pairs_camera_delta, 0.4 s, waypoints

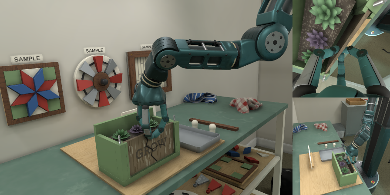R 16 107 640, 7 98 21, 68 11 -72, 6, tips 0 -14 153, 9 5 151, -9 5 150. Base. Camera 361, -7 -98 -21

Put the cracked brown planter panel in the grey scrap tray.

position x=-1 y=-19 z=-4 grip=-6 thumb thumb_x=+0 thumb_y=+16 thumb_z=-8 index index_x=-10 index_y=-8 index_z=-6 middle middle_x=+8 middle_y=-7 middle_z=-5 | base forward=+0 left=+0 turn_left=+0.0
